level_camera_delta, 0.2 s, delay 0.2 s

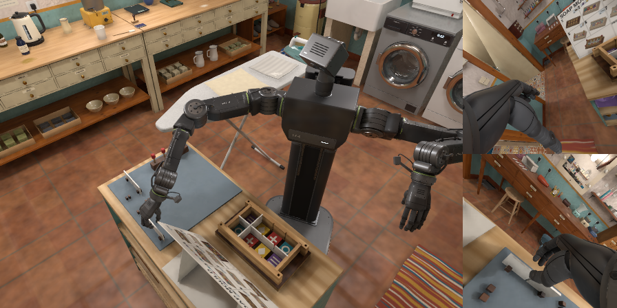R -320 1023 679, 0 100 0, -74 0 -67, 15, tips 13 25 104, 20 53 105, 6 53 105, -8 34 56, -18 32 50. L 518 819 566, 0 100 0, 38 0 93, 81, tips 13 10 103, 18 -89 104, 3 -90 105, -11 -90 102, -24 -88 86. Base. Camera 1936, -1 70 72, 100 2 0

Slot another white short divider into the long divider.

R499528500t500500500r500500500l501500499 L500500500 B500500500
